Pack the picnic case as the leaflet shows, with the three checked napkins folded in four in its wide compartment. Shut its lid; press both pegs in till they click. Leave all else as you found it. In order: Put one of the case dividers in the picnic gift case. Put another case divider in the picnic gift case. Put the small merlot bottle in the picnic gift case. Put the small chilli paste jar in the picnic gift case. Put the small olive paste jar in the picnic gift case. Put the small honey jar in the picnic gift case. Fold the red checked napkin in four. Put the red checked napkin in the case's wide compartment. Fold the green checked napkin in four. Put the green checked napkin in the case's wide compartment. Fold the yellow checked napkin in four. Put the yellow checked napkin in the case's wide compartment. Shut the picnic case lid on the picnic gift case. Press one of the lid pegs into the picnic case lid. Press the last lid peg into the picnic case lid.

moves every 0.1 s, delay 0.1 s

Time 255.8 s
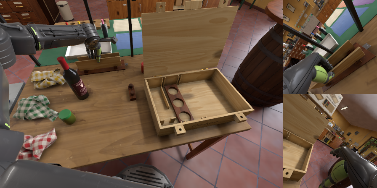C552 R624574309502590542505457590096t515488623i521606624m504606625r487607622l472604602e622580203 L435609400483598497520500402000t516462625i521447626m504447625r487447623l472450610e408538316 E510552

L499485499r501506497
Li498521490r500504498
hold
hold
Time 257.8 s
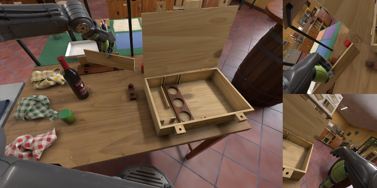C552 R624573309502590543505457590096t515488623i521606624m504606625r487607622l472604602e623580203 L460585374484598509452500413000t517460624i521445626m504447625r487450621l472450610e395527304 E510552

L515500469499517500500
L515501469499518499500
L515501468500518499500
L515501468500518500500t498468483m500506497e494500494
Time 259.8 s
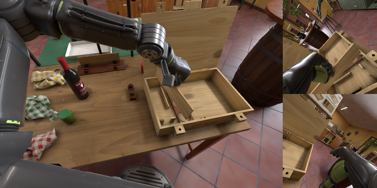C552 R624574309502590543505457590096t515488623i521606624m504606625r487607622l472604602e622580203 L531589333496599517402500480000t516460624i521445626m504447625r488450622l472450610e432522320 E510552

L546502511e547509504
L542507511e544512502
L529509508
L515510505
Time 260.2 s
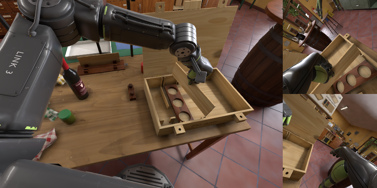C552 R623574309502590543505457590096t515488623i521606624m504606625r487607622l472604602e622580203 L551591338496599517402500480000t516460624i521445626m504447625r488450622l472450610e452526322 E510552

L504505503
hold
L498499500
L499499500
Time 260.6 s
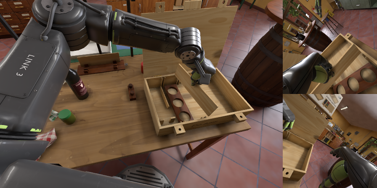C552 R623574309502590543505457590096t515488623i521606624m504606625r487607622l472604602e622580203 L554594339497598517402500480000t516460624i521445626m504447625r488450622l472450610e457528322 E510552

hold
hold
L499499499500501499500
L498499499500503499500
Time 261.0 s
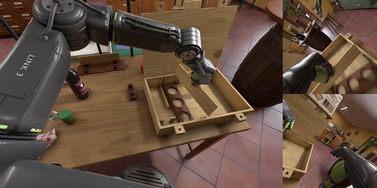C552 R623574309502590543505457590096t515488623i521606624m504606625r487607622l472604602e622580203 L554594339497598517402500480000t516460624i521445626m504447625r488450622l472450610e457529322 E510552

L498498500500505499500
L499498500500506498500
L500498500500506497500t495468483i498524488r500505497
L499498500500506497500
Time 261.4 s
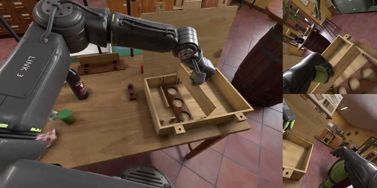C552 R623574309502590543505457590096t515488623i521606624m504606625r487607622l472604602e622580203 L554594339500598517401503487000t516460624i521445626m504447625r488450622l472450610e455531323 E510552

L499499500500506498500
L499499500500506498500
L499498500500505498500
L499498499500503499500
